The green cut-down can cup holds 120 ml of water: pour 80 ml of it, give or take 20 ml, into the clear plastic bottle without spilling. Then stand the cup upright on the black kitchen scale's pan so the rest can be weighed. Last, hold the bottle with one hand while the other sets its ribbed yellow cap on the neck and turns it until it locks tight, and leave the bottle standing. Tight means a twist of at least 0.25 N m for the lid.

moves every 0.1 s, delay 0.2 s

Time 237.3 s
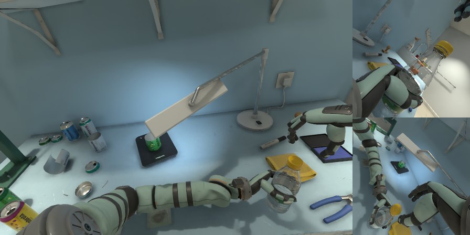C534 R563567316495600508442490581046t512510605i518569605m503569606e605553229 L564611319582500442442500418036t511485603i518436604m504438604e443610317

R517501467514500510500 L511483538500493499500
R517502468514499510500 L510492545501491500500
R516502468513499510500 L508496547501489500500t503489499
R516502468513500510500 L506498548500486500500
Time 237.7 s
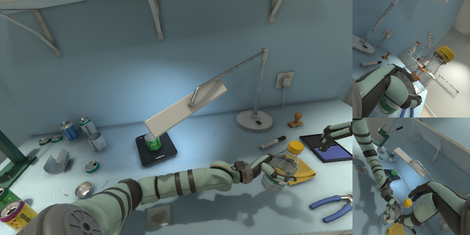C534 R570566304480594529446465576046t512510605i518569605m503569606e612566209 L568604333586499449449500414033t511484603i518437604m504440604e447606322

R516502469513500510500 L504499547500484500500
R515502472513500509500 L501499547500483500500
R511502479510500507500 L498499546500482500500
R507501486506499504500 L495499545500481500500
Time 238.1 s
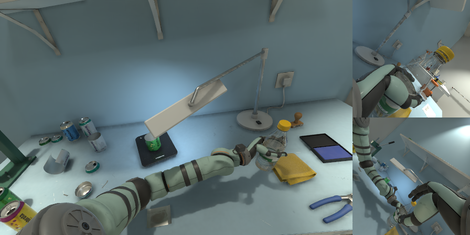C534 R577567291467582546452443567046t512510605i518569605m503569606e611580191 L570603354594499467467501406033t512484603i518437604m504440604e455609319

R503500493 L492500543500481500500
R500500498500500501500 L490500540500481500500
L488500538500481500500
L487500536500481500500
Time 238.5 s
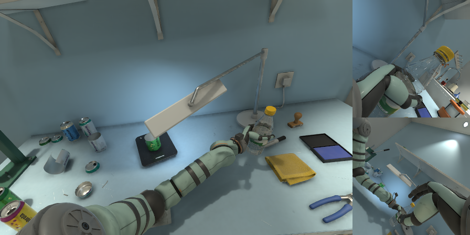C534 R580567286463577552455436562046t512510605i518569605m503569606e609584187 L568603375600499492492501400033t512484603i518437604m504440604e466615310

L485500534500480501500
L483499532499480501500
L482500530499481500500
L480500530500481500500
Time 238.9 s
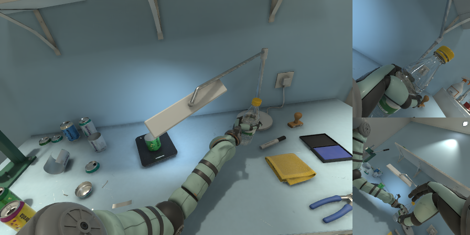C534 R580567286463577552455436563046t512510605i518569605m503569606e609584187 L562603392598499520520501402033t512484603i518437604m504440604e481615302

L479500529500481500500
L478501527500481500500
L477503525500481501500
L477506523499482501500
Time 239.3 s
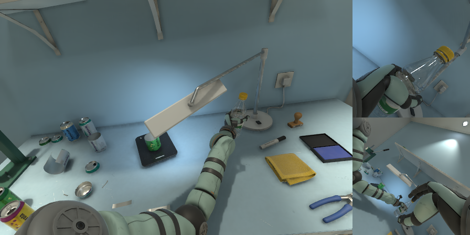C534 R579567286463577552455436563046t512510605i518569605m503569606e609584187 L553603406589498545545501411033t512484603i518437604m504440604e495608300

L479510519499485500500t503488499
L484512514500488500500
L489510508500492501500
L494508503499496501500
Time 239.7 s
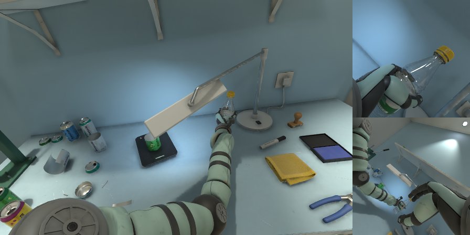C534 R579568286463577552456436563046t512510605i518569605m503569606e609584187 L544607417576499565565501424033t512484603i518437604m504440604e503599303

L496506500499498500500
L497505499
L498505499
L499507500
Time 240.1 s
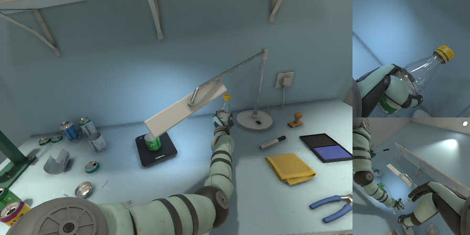C534 R579567286463577552455436562046t512510605i518569605m503569606e609584187 L542611418572499569569500428033t513484604i518437604m504440604e503597304

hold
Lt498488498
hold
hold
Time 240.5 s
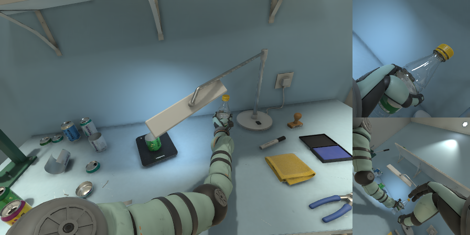C534 R580568287463577552456436562046t512510605i518569605m503569606e609584188 L542612419572500569569501428033t516484604i519437604m504440604e503597306

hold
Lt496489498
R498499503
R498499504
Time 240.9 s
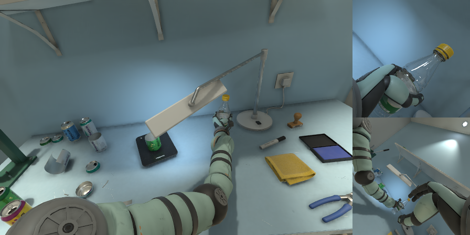C534 R580568287463577552456436562046t512510605i518569605m503569606e609584188 L542612420572500569569501428033t516483604i519436604m504440604e503597306

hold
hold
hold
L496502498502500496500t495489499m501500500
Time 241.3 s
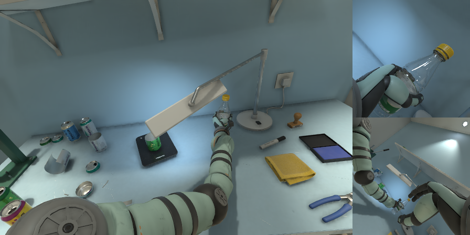C534 R580568288463577552456436562046t512510605i518569605m503569606e609584189 L542612420572500569569501428033t515483603i519436604m504440604e503597306

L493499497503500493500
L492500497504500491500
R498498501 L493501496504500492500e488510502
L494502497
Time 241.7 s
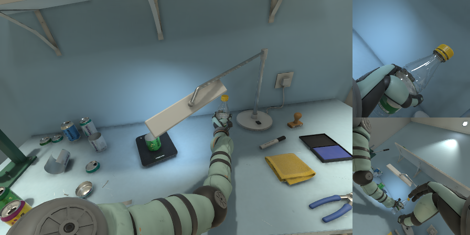C534 R580568288462577552456436563046t512510605i518569605m503569606e609584189 L540611419572494569569498428034t513484604i518437604m504440604e502599305

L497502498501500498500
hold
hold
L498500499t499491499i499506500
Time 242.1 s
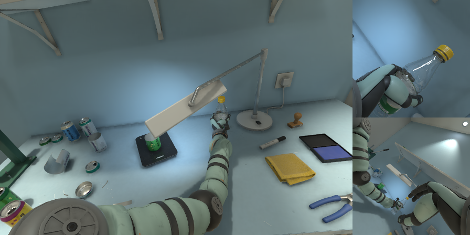C534 R579568287463577552455436562046t512510605i518569605m503569606e609584188 L539611418571488569569496428034t512484604i518436604m505439604e500601304

L498499499t500497500i500502500
Lt500501500i500499500m500499500
Lt500501500m500498500
Lt500501500i500499500m500497500
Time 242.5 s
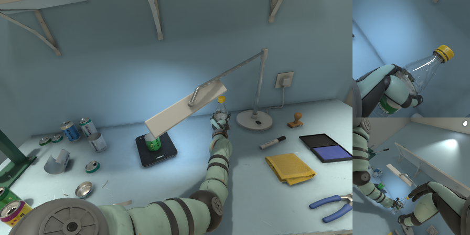C534 R579568288462577552456436562046t512510605i518569605m503569606e609584188 L539611418571488569569496428036t512486604i518435605m505439604e500601304

Li500499500m500497500
Lt499504500i500495500m500493500
Lt500510500i500488501m500488501
Lt500517500i499482500m499483501
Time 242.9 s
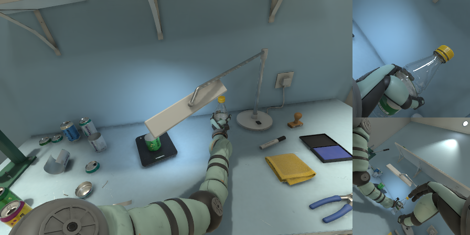C534 R579568287463577552455436562046t512510605i518569605m503569606e609584188 L539611417571488569569496428043t513490604i518432604m505436604e500601304

Lt500520498i499479497m499482501
Lt500513498i499488497m499486500
Lt500505499i500497499
L495497496i500502501m500496500
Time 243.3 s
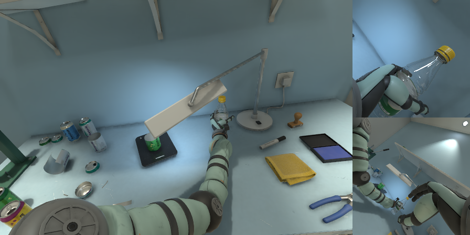C534 R579568287463577552456436562046t512510605i518569605m503569606e609584188 L539611417571488569569496428081t512509604i517410604m504416605e500602303

L491496492500501501500
L484494485499501502500
L477492479499501502500
L471489474498501503500
